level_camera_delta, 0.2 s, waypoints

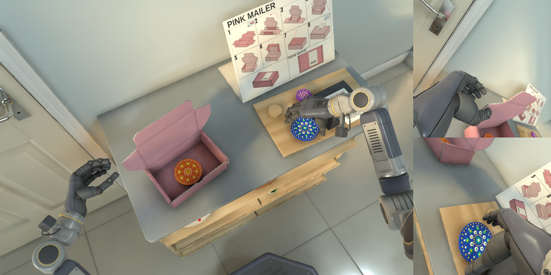R 271 879 484, 0 100 -1, -89 0 45, 96, tips 15 -13 123, 21 106 124, 4 106 125, -12 107 122, -28 103 103. L -297 732 288, 78 17 60, 61 1 -79, 29, tips 15 -25 125, 21 -69 126, 4 -69 125, -13 -70 121, -28 -72 109. Base. Camera 915, -5 89 46, 100 6 0

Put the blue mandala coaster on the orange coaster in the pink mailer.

R500506500500500500500i500500500r500500500l500502500 L500500500t500500500i500500500m500500500r500500500l500500500 B500500500
